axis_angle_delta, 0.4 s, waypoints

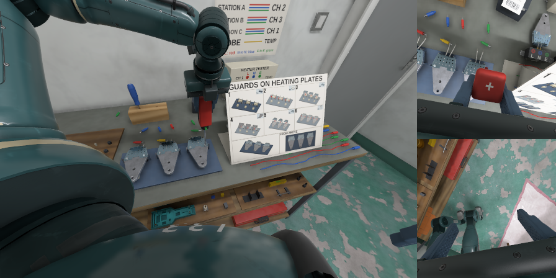R 345 -320 110, 0 0 -100, 0 -100 0, 110. L 439 245 222, 29 27 -92, 69 -72 1, 42. Base. Head 29 43. Camera 100 40 447, 64 36 -68, 49 -87 0

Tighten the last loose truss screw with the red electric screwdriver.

right position: 0.1 0.0 -0.1; rotation: -0.23 0.97 0.11 0.1
left position: 0.1 0.1 -0.4; rotation: -0.51 0.57 -0.64 0.8; gripper: 3.0
base: 0.0 0.0 0.0
